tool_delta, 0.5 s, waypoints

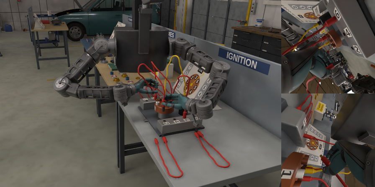R 97 518 1292, 99 16 -4, 9 -32 94, 31, tips 15 24 124, 21 69 125, 4 69 125, -12 70 122. L 131 522 1111, -98 10 19, -20 -5 -98, 8, tips 15 -36 123, 22 -60 125, 4 -60 125, -12 -56 122. Base. Camera 1500, 1 39 92, 100 -2 0

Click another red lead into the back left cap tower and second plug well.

R472424465496498487499t500500500i500500500m500500500r500500500 L435521507499502498492t501481492i499513495m500505498r500501500 B500500500
